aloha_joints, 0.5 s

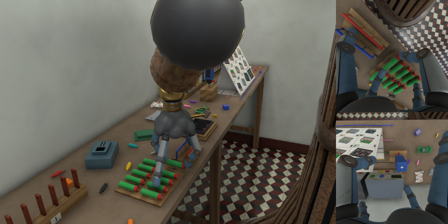R joints 91 63 -103 105 60 -85 -26, 517 -542 281, 0 0 -100, 71 71 0, 121, tips 0 -70 179, 146 0 158, 0 70 179, -146 0 158. L joints 80 44 -140 107 28 -73 60, 369 200 49, 0 0 -100, -100 -1 0, 60, tips 0 40 178, 122 0 174, 0 -39 179, -125 0 173. Torso joints 634. Base. Camera 34 820 513, 46 -80 -39, -88 -47 -5
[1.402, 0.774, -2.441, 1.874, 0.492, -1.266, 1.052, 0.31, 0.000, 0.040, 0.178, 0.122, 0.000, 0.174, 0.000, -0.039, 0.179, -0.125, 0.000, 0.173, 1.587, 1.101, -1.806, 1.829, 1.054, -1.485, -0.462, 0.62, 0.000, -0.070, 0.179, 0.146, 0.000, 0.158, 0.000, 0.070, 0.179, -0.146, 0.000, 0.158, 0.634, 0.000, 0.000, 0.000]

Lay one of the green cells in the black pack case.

[1.262, 0.638, -2.314, 1.909, 0.458, -1.452, 1.119, 0.23, 0.000, 0.033, 0.176, 0.116, 0.000, 0.177, 0.000, -0.028, 0.175, -0.120, 0.000, 0.176, 1.587, 1.101, -1.806, 1.829, 1.054, -1.485, -0.462, 0.62, 0.000, -0.070, 0.179, 0.146, 0.000, 0.158, 0.000, 0.071, 0.179, -0.146, 0.000, 0.158, 0.634, 0.000, 0.000, 0.000]
